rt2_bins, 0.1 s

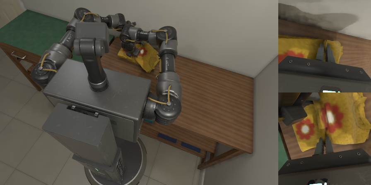R 595 35 80, 48 -2 -88, -23 -97 -11, 8. L 729 8 81, 37 -46 -81, -22 -89 41, 8. Base. Camera -248 -216 942, 53 12 -84, 28 -96 4

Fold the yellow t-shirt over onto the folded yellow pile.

0 128 120 128 128 128 124 237 128 118 128 127 127 125 237 128 128 131
